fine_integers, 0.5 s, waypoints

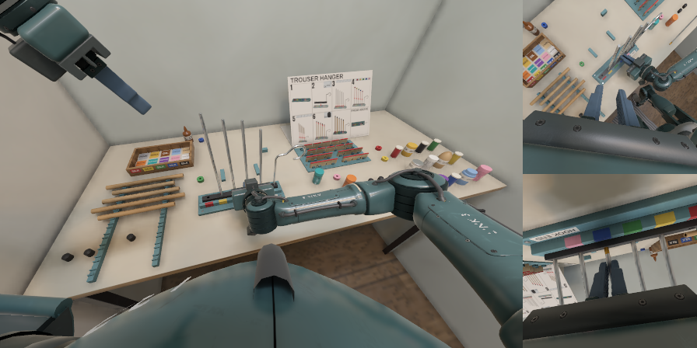R 478 65 858, 83 25 -50, -29 96 0, 7. L 385 224 1166, 33 -28 -90, -64 -77 0, 24. Base. Head 3 46. Camera 110 4 1289, 70 3 -72, 5 -100 0
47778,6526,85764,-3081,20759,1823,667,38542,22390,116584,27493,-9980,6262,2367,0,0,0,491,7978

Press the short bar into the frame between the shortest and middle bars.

47831,6541,83779,-3088,20746,1825,47,38545,22400,116566,27494,-9978,6262,2367,18,-20,-3,518,7962
